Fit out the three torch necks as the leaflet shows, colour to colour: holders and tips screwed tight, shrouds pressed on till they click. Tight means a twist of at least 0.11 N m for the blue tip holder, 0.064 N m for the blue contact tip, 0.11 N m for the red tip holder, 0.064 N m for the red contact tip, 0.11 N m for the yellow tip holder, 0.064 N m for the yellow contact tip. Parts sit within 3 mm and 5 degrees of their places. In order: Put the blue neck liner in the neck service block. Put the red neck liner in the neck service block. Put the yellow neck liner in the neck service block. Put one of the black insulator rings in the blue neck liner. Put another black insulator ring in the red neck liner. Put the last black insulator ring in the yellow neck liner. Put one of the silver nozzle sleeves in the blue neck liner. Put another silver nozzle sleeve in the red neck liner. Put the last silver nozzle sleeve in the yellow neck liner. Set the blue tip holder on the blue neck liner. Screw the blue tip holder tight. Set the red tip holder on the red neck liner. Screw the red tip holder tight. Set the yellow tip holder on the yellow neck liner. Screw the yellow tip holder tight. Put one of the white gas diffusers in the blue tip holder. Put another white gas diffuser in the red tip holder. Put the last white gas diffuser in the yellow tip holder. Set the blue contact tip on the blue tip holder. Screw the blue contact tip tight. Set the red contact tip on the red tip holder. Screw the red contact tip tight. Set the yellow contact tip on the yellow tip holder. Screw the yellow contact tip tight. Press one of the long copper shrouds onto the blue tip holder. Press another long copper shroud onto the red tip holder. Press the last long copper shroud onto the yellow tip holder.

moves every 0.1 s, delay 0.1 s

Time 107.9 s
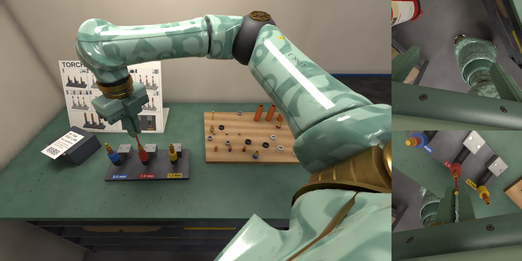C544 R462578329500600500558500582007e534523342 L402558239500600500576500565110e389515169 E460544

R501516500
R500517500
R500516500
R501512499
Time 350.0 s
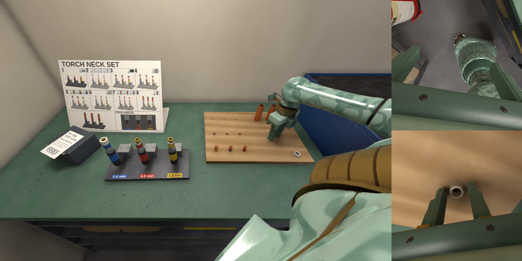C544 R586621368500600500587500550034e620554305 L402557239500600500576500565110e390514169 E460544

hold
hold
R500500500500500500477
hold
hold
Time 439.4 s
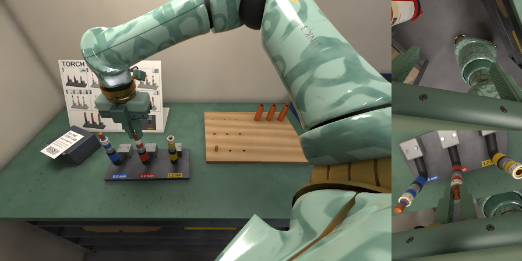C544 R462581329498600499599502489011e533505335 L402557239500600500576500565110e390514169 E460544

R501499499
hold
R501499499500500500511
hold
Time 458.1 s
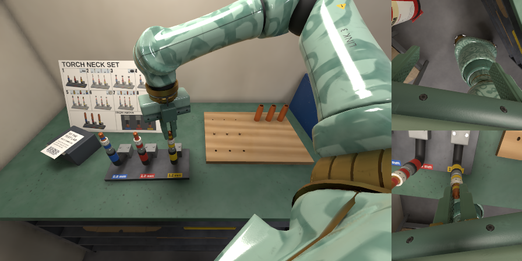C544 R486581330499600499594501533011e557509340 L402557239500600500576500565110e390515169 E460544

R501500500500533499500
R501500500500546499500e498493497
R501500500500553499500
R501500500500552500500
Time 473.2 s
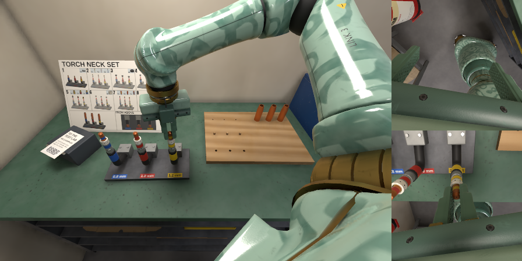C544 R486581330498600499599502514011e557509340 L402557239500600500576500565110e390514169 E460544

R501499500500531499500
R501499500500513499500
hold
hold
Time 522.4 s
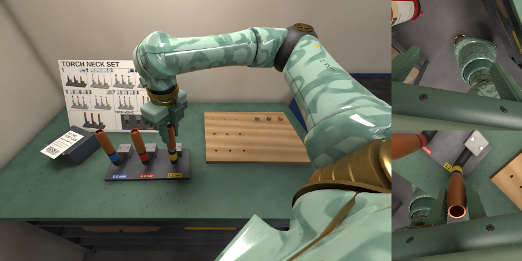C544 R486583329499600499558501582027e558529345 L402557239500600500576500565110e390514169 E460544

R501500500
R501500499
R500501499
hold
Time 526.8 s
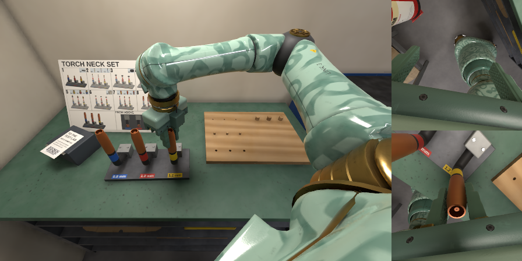C544 R486587329499600500558501582027e558531345 L402557239500600500576500565110e390514169 E460544

hold
R500500500
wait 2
R500498500
R501492500
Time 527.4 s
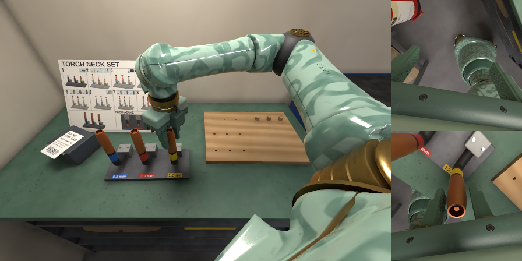C544 R486587329499600500558501582037e558531345 L402557239500600500576500565110e390514169 E460544

R501485500
R501476499
R501470499
R501464495
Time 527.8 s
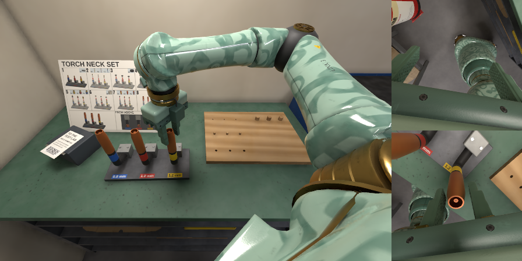C544 R486581329499600500558501582037e558528345 L402557239500600500576500565110e390514169 E460544

R502463488500500500540
R504467472500500500540
R507473458500500500540
R508479454500500500540
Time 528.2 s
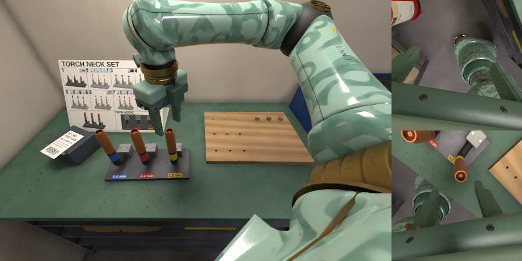C544 R487567324498600500558501582069e558518343 L402557239500600500576500565110e390514169 E460544

R507484459499500500532
R505489470
R503493480
R502496490
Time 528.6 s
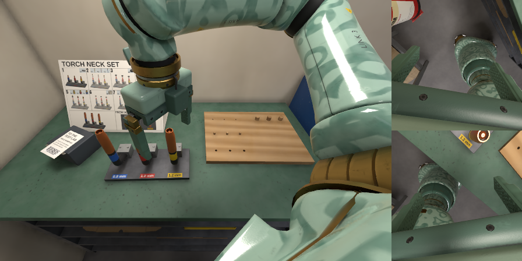C544 R490560307498600500558501582110e556510340 L402557239500600500576500565110e390514169 E460544

hold
hold
hold
hold
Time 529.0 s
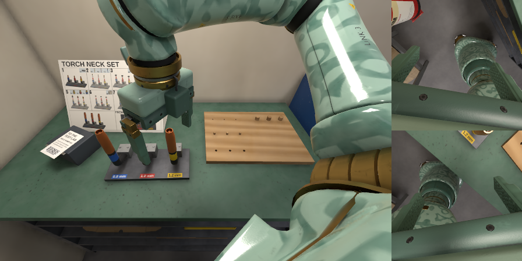C544 R491559305498600499558502582110e556508339 L402557239500600500576500565110e390514169 E460544

hold
hold
hold
hold
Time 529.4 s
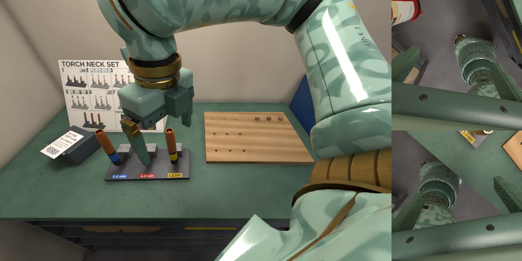C544 R491559305498600499558502582110e556508339 L402557239500600500576500565110e390514169 E460544

hold
hold
hold
hold
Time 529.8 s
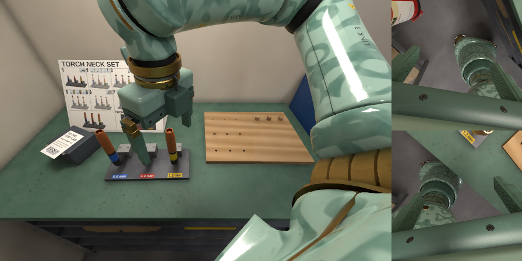C544 R491559305498600499558502582110e556508339 L402557239500600500576500565110e390514169 E460544

done
